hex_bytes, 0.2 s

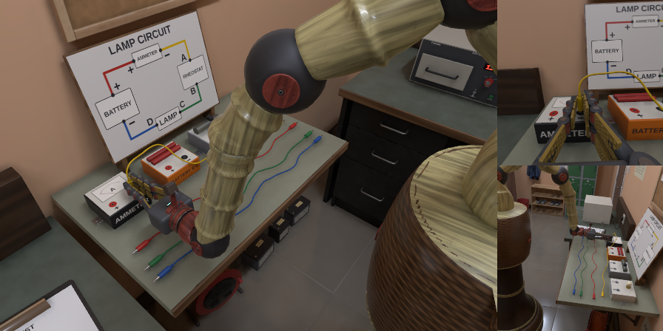R -293 630 639, -76 6 65, 65 0 76, 12. Base. Camera 710, 0 66 75, 100 0 0

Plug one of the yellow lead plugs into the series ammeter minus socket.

7AF8087FB7FC7EA803FFF800800800
